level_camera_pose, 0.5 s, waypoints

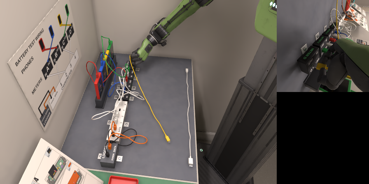R -42 764 962, -82 54 19, -12 15 -98, 4, tips 17 33 106, 19 59 109, 6 45 62, -10 43 55. Base. Camera 824, 0 73 69, 100 0 0
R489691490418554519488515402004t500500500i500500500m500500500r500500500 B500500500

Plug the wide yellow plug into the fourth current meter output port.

R489692491418554519487516402000t501510495i501490494m500499501r500499500
